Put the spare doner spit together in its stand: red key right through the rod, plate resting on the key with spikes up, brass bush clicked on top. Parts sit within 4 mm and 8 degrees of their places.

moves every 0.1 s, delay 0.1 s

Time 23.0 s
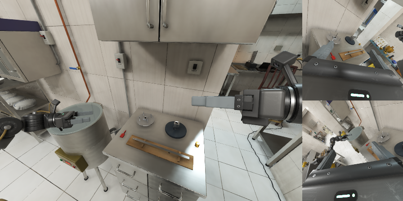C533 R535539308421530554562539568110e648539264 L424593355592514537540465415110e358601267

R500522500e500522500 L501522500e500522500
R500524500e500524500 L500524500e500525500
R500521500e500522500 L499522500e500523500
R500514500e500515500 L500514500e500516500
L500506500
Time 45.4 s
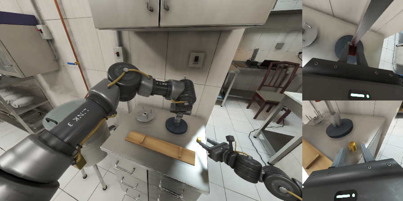C533 R581635347470542586594500533049e647606241 L549610382517577562597500475023e481535330

hold
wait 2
L499499500500500500523
hold
hold
L500500500
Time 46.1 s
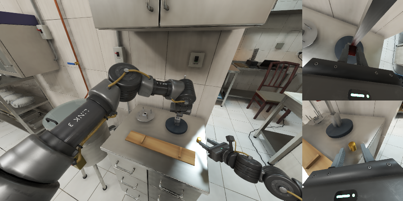C533 R581635347470542586594500533049e647606241 L549610383516577562597500475025e481536330

hold
hold
L498495496
L494487490501501500500
L483485492504504498511
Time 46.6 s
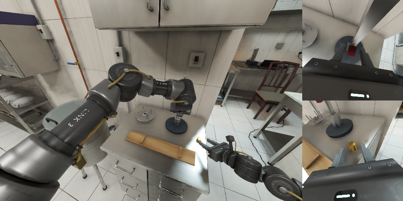C533 R581635347470542586594500533049e647606241 L549610383516577562597500475046e481535330

L468493500508508495500
L454504512511511492515
L449512519512513491500
L449516521512514491510e415520517
L450517520513515491500e411526510
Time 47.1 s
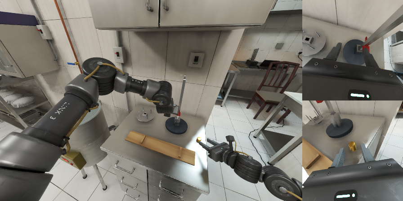C533 R581635347470542586594500533049e647606241 L531609385534563569591495459073e447536339

L451515520513514491510e411534502
L450515520513514491500e411550495
L449515521514514491510e417559487
Re500499499 L448515522515514491500e427558480
L448514521515514490509
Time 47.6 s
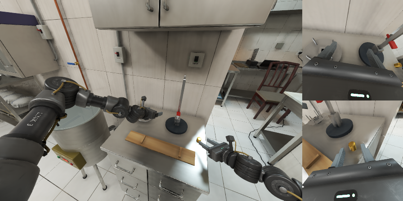C533 R581635347470542586594500533049e647606241 L509616394556544570580494440097e413553338

L451513520514515490500
L457511517513513492505
L466509513510510494500
L479506507507506496500
L491503503
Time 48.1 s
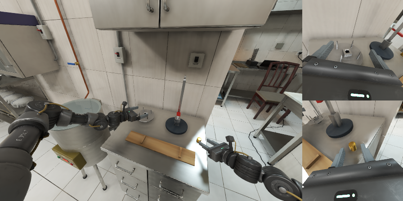C533 R581635347470542586594500533049e647607240 L485623403576519562564499423110e393572328

L498501501
hold
hold
hold
hold
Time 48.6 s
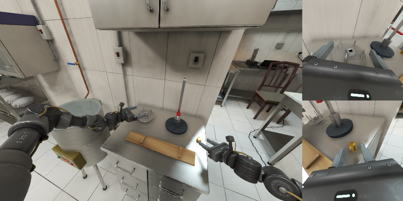C533 R581635347470542586594500533049e647607241 L484623404577517562563500422110e393573328

hold
L508500506
L516501513
L524502519
L525504520500499500500
L520509516
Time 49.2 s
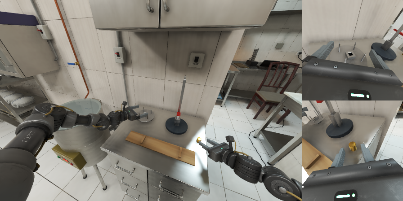C533 R581635347470542586594500533049e647607241 L489624408577517562563500422110e398575331

L511514509
L504515503500503500500e513509504
L501514499500509500500
L499511498500514500500
L498509497500517500500
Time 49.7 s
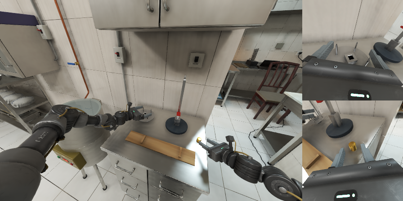C533 R581635347470542586594500533049e647606241 L495629413580517558559500419110e407579334

L497508496500516500500
L497509496500513500500
L499506497500508500500
hold
hold
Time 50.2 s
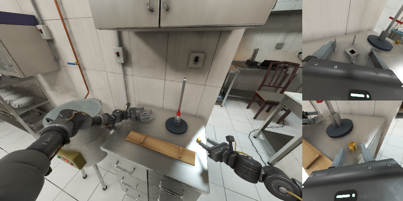C533 R581635347470542586594500533049e647606241 L494634411591517538538500408110e412586334

L500500500500500500460
L499500500500500500460
L499500500500500500460
L499500500500500500490
L499500500500500500490
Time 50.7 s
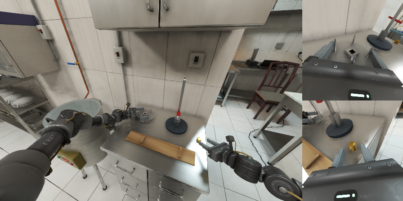C533 R581635347470542586594500533049e647606241 L494633411591517537538500407106e412586334

L499500500500500500490
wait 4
L500489500
L502475499
L507456496500499500500
L512445492
L517439489501498499500
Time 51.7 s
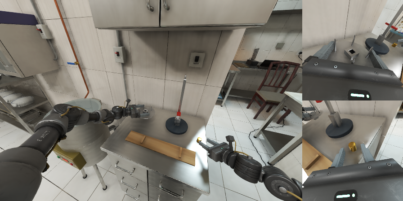C533 R581635347470542586594500533049e647606240 L495623410591518538539499408106e409578334

L519440488501498499500
L519441488501498499500
L519441488500498499500
L519441488500498499500
L520441487500498499500
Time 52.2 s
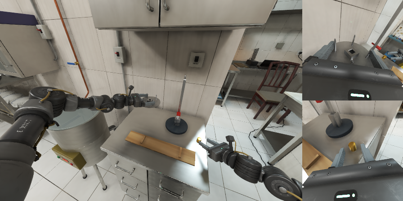C533 R581635347470542586594500533049e647606240 L505592404589518542543500410106e402554333

L520441487501498499500
L519441487501498499500
L519442488500498500500
L519442488500498500500
R500499499 L520441488501498499500
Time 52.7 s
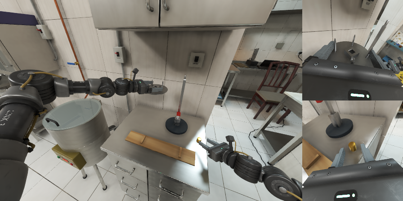C533 R581635347470542586594500533049e647606240 L515564398587518546546500411106e404538331

L520441487501497499500e512463493
L524443487
L529447486500498500500
L539458485500498500500
L547468486
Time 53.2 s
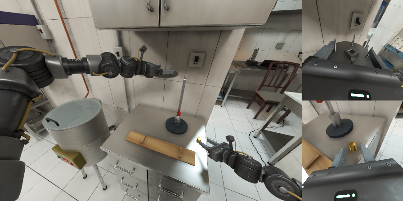C533 R581635347470542586594500533049e647606241 L528538392585518549550500413106e413521329

L553482487e546482503
L552492489
L542501491
L528504493
L513504496
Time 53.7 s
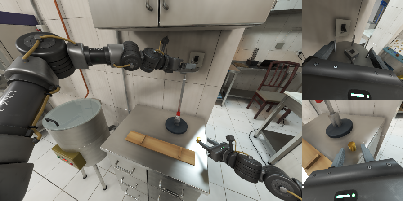C533 R581635347470542586594500533049e647606241 L550534387585518549550500414106e430515330

hold
hold
L499498499
hold
hold
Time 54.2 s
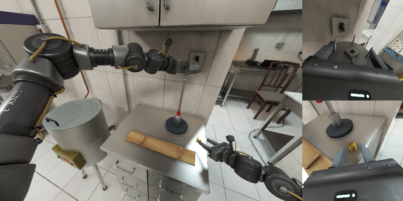C533 R581635347470542586594500533049e647606241 L552535387585518550550500414106e434516331

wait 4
L499497498
hold
L499497498
hold
hold
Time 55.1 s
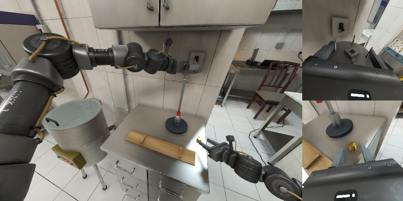C533 R581635347470542586594500533049e647606241 L552535387585518549550500414106e433516331

hold
L499499499
L499501499
L499503499
L499504500
L499504500
L500504499
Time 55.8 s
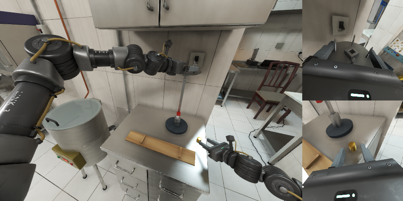C533 R581635347470542586594500533049e647606241 L552537387585518550550500414106e433517331

L500504499
L500504499
L500505499
L500504499
L500504500
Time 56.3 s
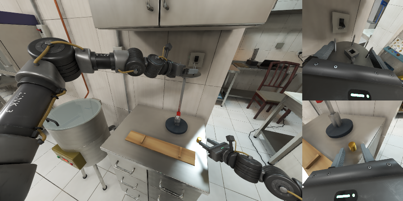C533 R581635347470542586594500533049e647606241 L552540387585518550550500414106e433519332

L500504500
L500504500
L500504499
L500504500
L499504500
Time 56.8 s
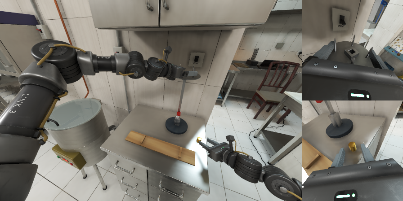C533 R581635347470542586594500533049e647606241 L552543387585518549550500414106e433521333

L499502500
L499500499
hold
hold
L500508499e501502501
L500520499
